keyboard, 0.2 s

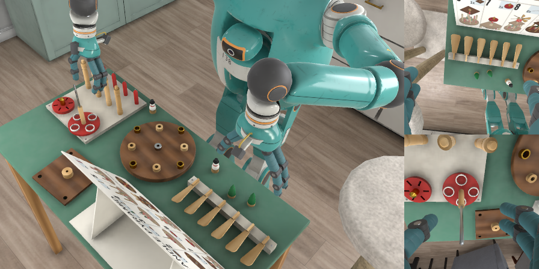R -300 808 908, -7 97 -22, 79 -8 -61, 78, tips 0 -52 146, 12 43 147, -12 43 147. L 128 668 506, 0 100 0, -78 0 62, 126, tips 0 75 145, 12 -74 147, -12 -74 147. Base. Camera 976, 3 75 66, 100 -4 0

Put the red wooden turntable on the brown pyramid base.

R> a12 f40 w5 k1 j1 x18 thumb 0 6 0 index 0 -8 0 middle 0 -8 0
